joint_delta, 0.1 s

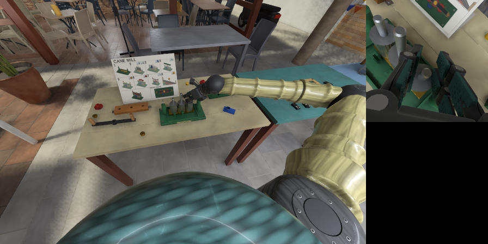R joints 88 70 86 129 58 50 41, 701 -236 136, 62 33 -72, 48 -88 1, 26. Torso joints 602. Base. Head -17 51. Camera 123 -23 644, 60 -18 -78, -29 -96 0

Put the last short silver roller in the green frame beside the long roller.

R500499500500501501500506 B500500500
